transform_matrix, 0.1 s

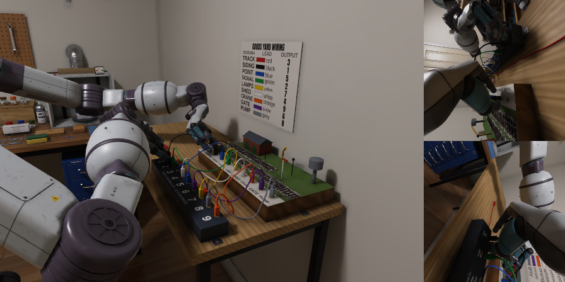R 668 83 66, 68 -6 -73, 16 98 7, 17, tips 22 32 153, 23 84 155, 9 54 93. L 838 54 79, 36 -62 -69, 81 57 -10, 11, tips 21 -35 153, 23 -80 154, 9 -54 92. Base. Camera 417 -832 445, 41 85 -33, 90 -43 1
right matrix: -0.712 0.160 0.684 0.668 0.166 0.985 -0.058 0.083 -0.683 0.072 -0.727 0.066; gripper: 0.017; thumb: 0.022 0.032 0.153; index: 0.023 0.084 0.155; middle: 0.009 0.054 0.093
left matrix: -0.461 0.813 0.357 0.838 0.529 0.575 -0.624 0.054 -0.713 -0.099 -0.695 0.079; gripper: 0.011; thumb: 0.021 -0.035 0.153; index: 0.023 -0.080 0.154; middle: 0.009 -0.054 0.092
base: 0.000 0.000 0.000

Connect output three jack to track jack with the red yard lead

right matrix: -0.711 0.161 0.684 0.645 0.165 0.984 -0.060 0.085 -0.683 0.070 -0.727 0.072; index: 0.023 0.085 0.155; middle: 0.009 0.053 0.092
left matrix: -0.468 0.807 0.360 0.825 0.520 0.581 -0.627 0.090 -0.715 -0.106 -0.691 0.090; thumb: 0.021 -0.035 0.154; index: 0.023 -0.079 0.154; middle: 0.009 -0.054 0.094
